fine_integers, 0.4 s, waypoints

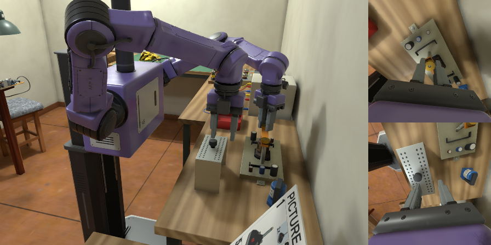R 415 -150 982, 0 0 -100, 100 -3 0, 43. L 536 73 926, 1 0 -100, 73 -68 1, 24. Base. Camera 492 -858 1329, -24 88 -41, 96 27 1
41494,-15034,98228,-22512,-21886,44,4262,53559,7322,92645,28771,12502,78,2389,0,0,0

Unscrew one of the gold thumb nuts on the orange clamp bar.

41501,-15068,98210,-22505,-21888,43,4262,53559,7322,92845,18603,25300,103,16,28,0,0
